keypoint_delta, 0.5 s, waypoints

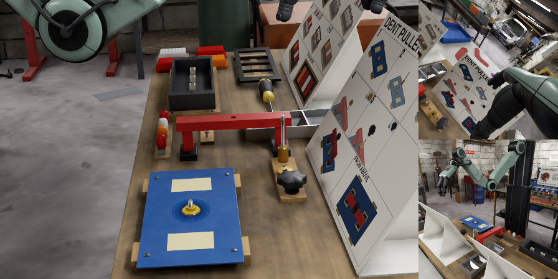R 163 202 939, 0 100 0, 96 0 28, 115, tips 19 -13 147, 30 125 149, 8 126 150, -13 49 81. Camera 534, -2 39 92, 100 5 0

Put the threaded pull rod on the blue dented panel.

R490520530519500505481500495t500512501i500485501m500487500r500500499
